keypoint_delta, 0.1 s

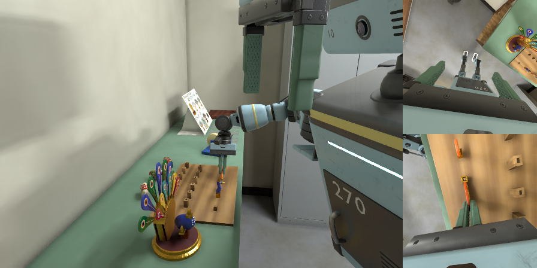R 86 485 1067, -5 96 -28, -99 -1 14, 5. L 79 39 306, 0 100 0, -20 0 98, 110. Base. Camera 525, 0 28 96, 100 1 0

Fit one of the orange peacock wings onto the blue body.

R500500500496500500505500499 L500500500
